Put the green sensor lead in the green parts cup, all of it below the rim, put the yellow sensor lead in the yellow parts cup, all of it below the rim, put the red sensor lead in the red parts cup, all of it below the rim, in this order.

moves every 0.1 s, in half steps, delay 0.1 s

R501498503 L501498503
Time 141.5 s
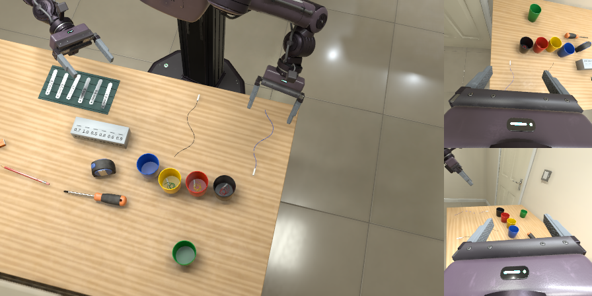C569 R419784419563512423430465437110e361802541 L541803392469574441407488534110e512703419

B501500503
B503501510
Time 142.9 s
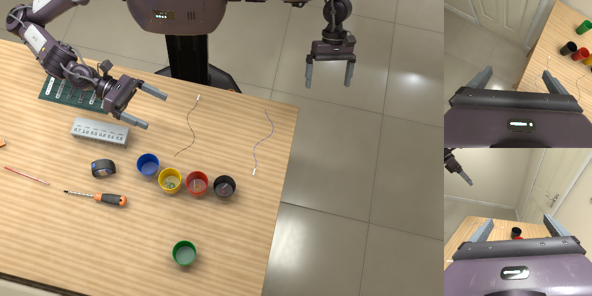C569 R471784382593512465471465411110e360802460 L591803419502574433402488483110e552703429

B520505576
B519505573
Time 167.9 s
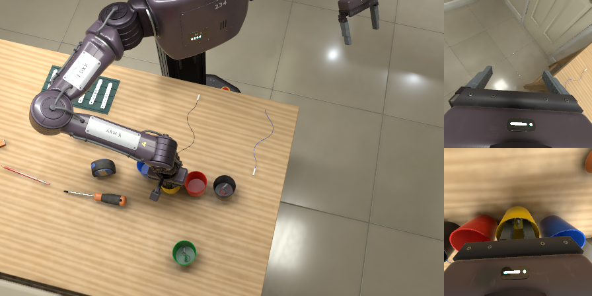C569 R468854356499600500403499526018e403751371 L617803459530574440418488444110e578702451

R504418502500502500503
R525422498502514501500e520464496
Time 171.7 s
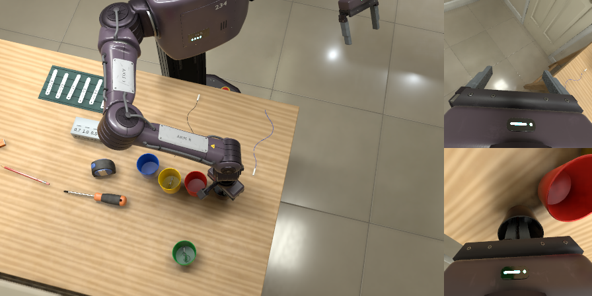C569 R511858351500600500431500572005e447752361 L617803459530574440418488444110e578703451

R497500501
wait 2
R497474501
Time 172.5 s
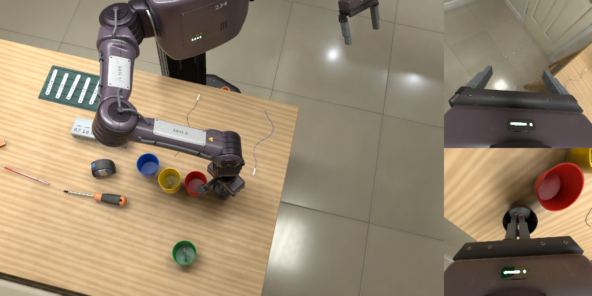C569 R511843351500600500431501572005e442745362 L617803459530574440418488444110e578703451

R446438508e445462510
R424466511e427480510
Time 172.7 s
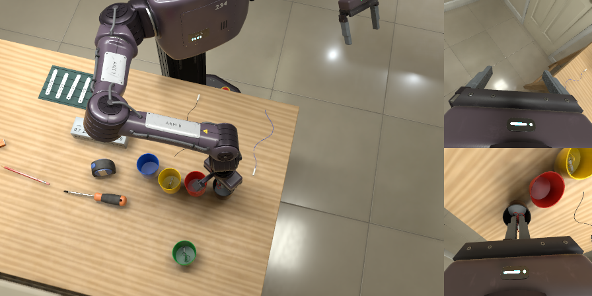C569 R505836352500600499431501572005e436740363 L617803459530574440418487444110e578702451

R413490513
R424506511
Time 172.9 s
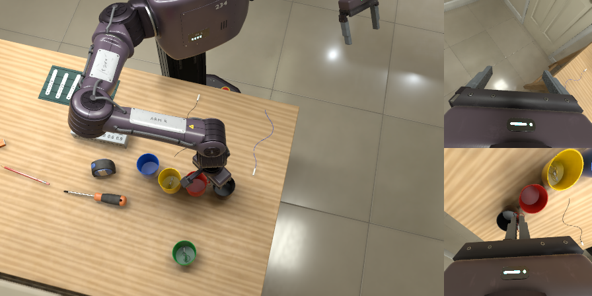C569 R496834353501600500431501572005e427739364 L617803459530574440418487444110e578702451

R447510509
R474506504
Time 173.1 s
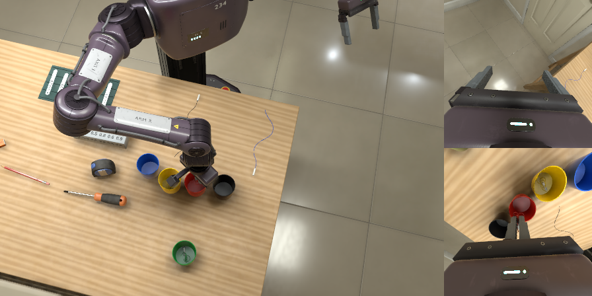C569 R490836354501600500431501572005e421741365 L617803459530574440418488444110e578702451

R492502503
hold
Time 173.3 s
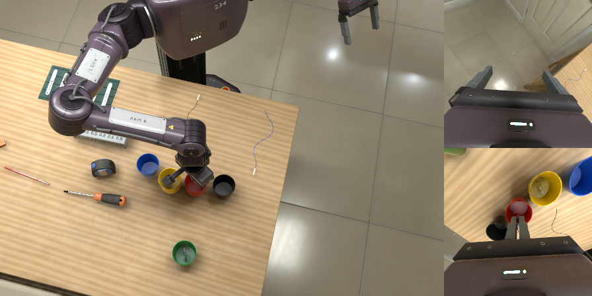C569 R489836354500600500431500572005e420741366 L617803459530574440418488444110e578702451

hold
R497524501
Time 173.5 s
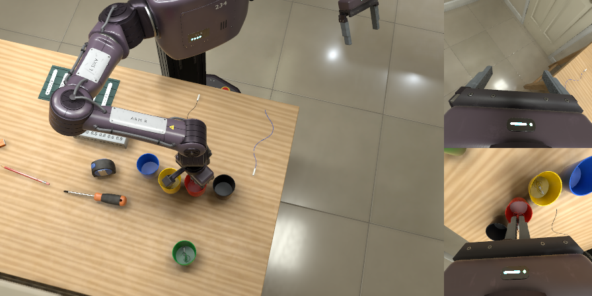C569 R489836354500600500431500572005e420741366 L617803459530574440418488444110e578702451

R495550502
R495568502
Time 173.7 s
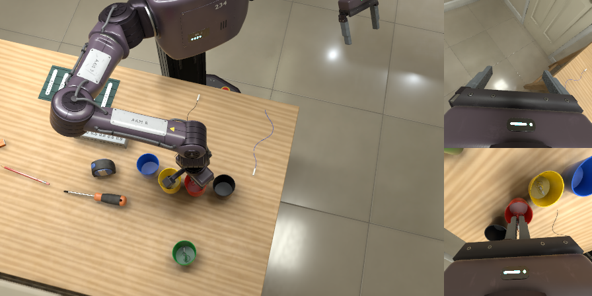C569 R488843354500600500431500572005e421743365 L617803459530574440418488444110e578702451

R497572501e516532490
R499562502e519524491
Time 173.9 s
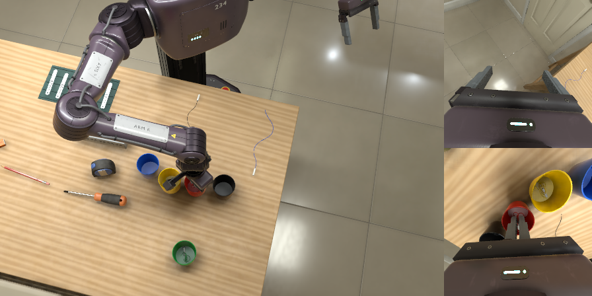C569 R488850354500600500431500572005e423747364 L617803459530574440418488444110e578702451

R499544502
R497528501
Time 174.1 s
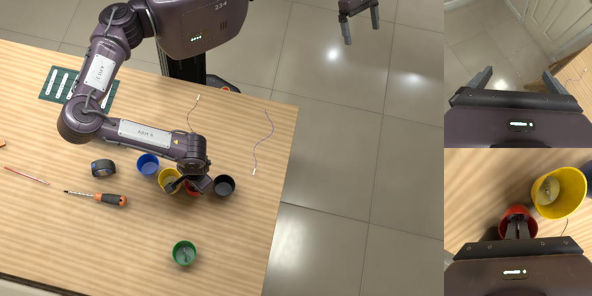C569 R488855354500600500431500572005e424749363 L617803459530574440418488444110e578702451

R499514502500500500513
R499504502
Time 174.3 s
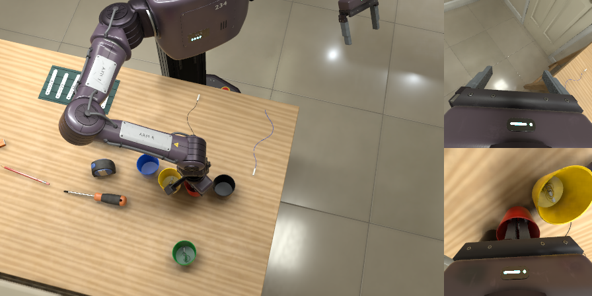C569 R488857354500600500431500572005e425750363 L617803459530574440418488444110e578702451

hold
hold
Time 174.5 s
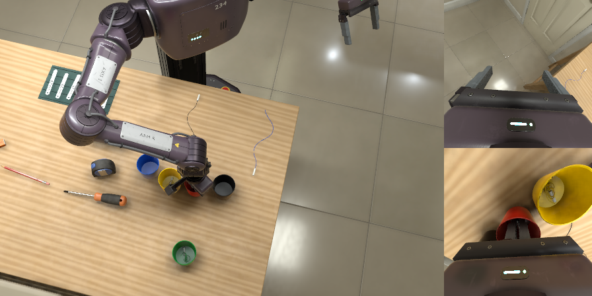C569 R488857354500600500431500572005e425750363 L617803459530574440418488444110e578702451

hold
hold
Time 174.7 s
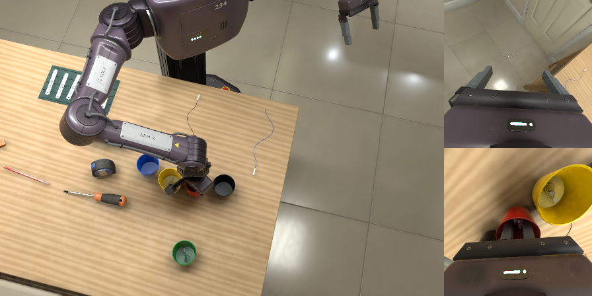C569 R488857354500600500431500572018e425750363 L617803459530574440418488444110e578702451

hold
hold
R499476502
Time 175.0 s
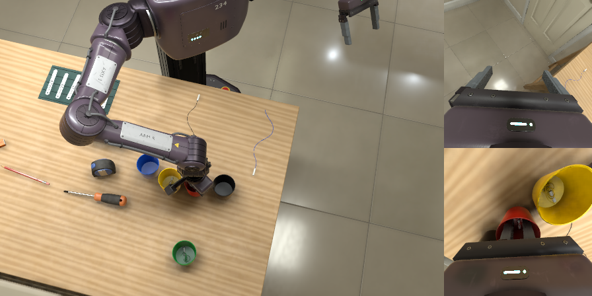C569 R488857354500600500431500572018e425750363 L617803459530574440418488444110e578702451

R499448502
R499426502
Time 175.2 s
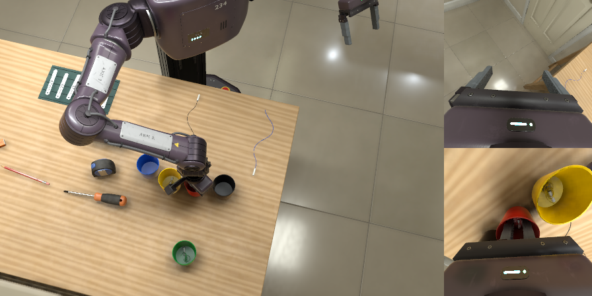C569 R488854354500600500431500572018e423748363 L617803459530574440418488444110e578702451

R497418501499500497528
R503426499491500487500e456470519
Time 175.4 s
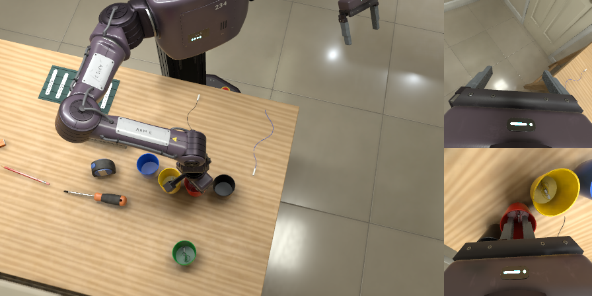C569 R488845354500600500431500572018e420744365 L617803459530574440418488444110e578702451

R503438497483500475540
R503444497481500469540
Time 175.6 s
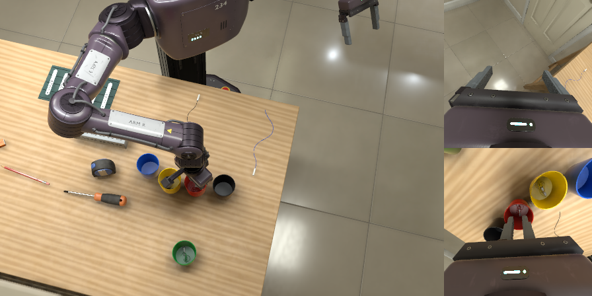C569 R489837354507600495431509572018e412742368 L617803459530574440418488444110e578702451

R501446498479500468540
R500446500478500470540
